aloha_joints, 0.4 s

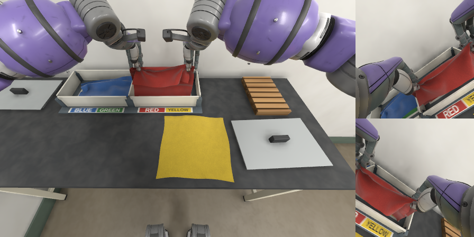R joints 116 28 -85 97 51 -77 69, 606 -37 179, 5 1 -100, 100 4 5, 0, tips 16 41 124, 21 52 126, 4 50 125, -13 47 122. L joints 106 43 -72 102 50 -78 55, 606 141 181, 5 0 -100, -100 5 -5, 0, tips 16 -40 123, 22 -52 126, 7 -52 125, -12 -47 122. Torso joints 401. Base. Head 0 54. Camera 169 0 471, 58 0 -81, 0 -100 0
[1.854, 0.747, -1.261, 1.787, 0.878, -1.353, 0.964, 0.00, 0.016, -0.040, 0.123, 0.022, -0.052, 0.126, 0.007, -0.052, 0.125, -0.012, -0.047, 0.122, 2.022, 0.493, -1.492, 1.690, 0.893, -1.350, 1.204, 0.00, 0.016, 0.041, 0.124, 0.021, 0.052, 0.126, 0.004, 0.050, 0.125, -0.013, 0.047, 0.122, 0.401, 0.000, 0.000, 0.000, 0.001, 0.949]

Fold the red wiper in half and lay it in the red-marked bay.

[1.795, 0.735, -1.286, 1.748, 0.819, -1.284, 0.971, 0.00, 0.020, -0.074, 0.105, 0.019, -0.029, 0.115, 0.005, -0.040, 0.119, -0.012, -0.048, 0.122, 1.979, 0.482, -1.540, 1.648, 0.842, -1.278, 1.222, 0.00, 0.020, 0.075, 0.105, 0.019, 0.028, 0.114, 0.005, 0.041, 0.119, -0.013, 0.047, 0.122, 0.401, 0.000, 0.000, 0.000, 0.001, 0.949]
